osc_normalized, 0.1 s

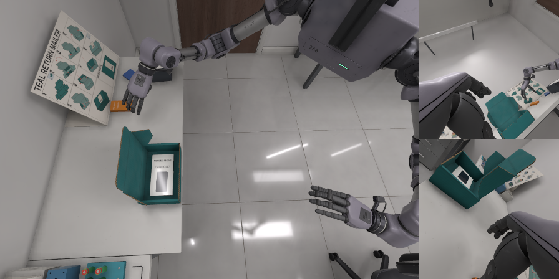R 606 -493 910, 19 -24 -95, 90 43 8, 96, tips 15 -10 124, 26 104 125, 5 104 126, -16 104 122, -39 101 104. L 499 248 1013, 28 -77 -57, -20 54 -82, 96, tips 15 12 123, 25 -101 126, 5 -106 125, -16 -106 121, -40 -101 104. Base. Camera 809 46 1667, -32 -25 -91, -67 74 3

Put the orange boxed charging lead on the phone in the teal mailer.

[0.051, -0.136, -0.011, -0.054, 0.006, 0.102, -1.00, 0.000, 0.000, 0.000, 0.000, 0.000, 0.000, 0.000, 0.000, 0.000, 0.000, 0.000, 0.000, 0.000, 0.000, 0.000, 0.000, 0.000, 0.000, 0.000, 0.000, 0.000, -1.00, 0.000, 0.000, 0.000, 0.000, 0.000, 0.000, 0.000, 0.000, 0.000, 0.000, 0.000, 0.000, 0.000, 0.000, 0.000, 0.000, 0.000, 0.000]
